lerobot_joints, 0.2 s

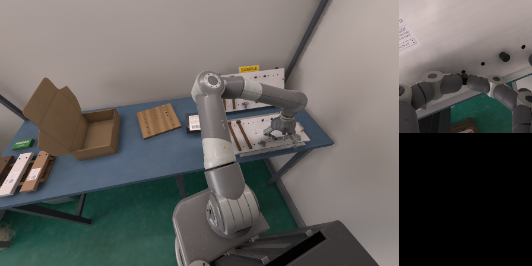R joints 6 68 -80 110 47 79 -6, 295 -472 38, -7 -10 -99, -59 -80 12, 5, tips 0 -16 157, 30 95 176, 0 12 159, -30 95 176. Torso joints 734. Base. Head -23 53. Camera 9 127 746, 56 -24 -79, -39 -92 0
{"j1.pos": 5.7, "j2.pos": 67.6, "j3.pos": -79.8, "j4.pos": 109.6, "j5.pos": 47.0, "j6.pos": 78.9, "j7.pos": -6.0, "grip.pos": 3, "thumb_x.pos": 0.0, "thumb_y.pos": -16.3, "thumb_z.pos": 157.0, "index_x.pos": 30.3, "index_y.pos": 95.0, "index_z.pos": 175.9, "middle_x.pos": 0.0, "middle_y.pos": 11.8, "middle_z.pos": 159.3, "ring_x.pos": -30.3, "ring_y.pos": 94.8, "ring_z.pos": 176.1, "t1.pos": 734.1, "forward.pos": 0.0, "left.pos": 0.0, "turn_left.pos": 0.0, "pan.pos": -22.8, "tilt.pos": 52.6}

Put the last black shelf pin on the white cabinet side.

{"j1.pos": 5.8, "j2.pos": 67.9, "j3.pos": -79.5, "j4.pos": 109.7, "j5.pos": 47.7, "j6.pos": 78.5, "j7.pos": -6.1, "grip.pos": 0, "thumb_x.pos": 0.0, "thumb_y.pos": -5.9, "thumb_z.pos": 150.7, "index_x.pos": 30.3, "index_y.pos": 95.0, "index_z.pos": 175.8, "middle_x.pos": 0.0, "middle_y.pos": -4.3, "middle_z.pos": 149.6, "ring_x.pos": -30.3, "ring_y.pos": 94.8, "ring_z.pos": 176.1, "t1.pos": 734.1, "forward.pos": 0.0, "left.pos": 0.0, "turn_left.pos": 0.0, "pan.pos": -22.7, "tilt.pos": 52.6}
